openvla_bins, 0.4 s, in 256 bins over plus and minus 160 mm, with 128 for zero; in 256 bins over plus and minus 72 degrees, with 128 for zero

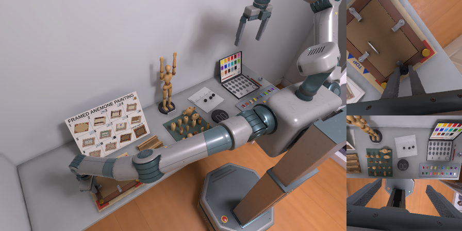R 377 -379 1044, -4 65 76, 89 -32 33, 128. L -407 376 1075, -4 65 76, 6 76 -65, 24. Base. Camera 1132, 5 -65 -76

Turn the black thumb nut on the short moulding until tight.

128 128 128 128 128 128 255 128 128 128 128 127 127 77 128 128 128
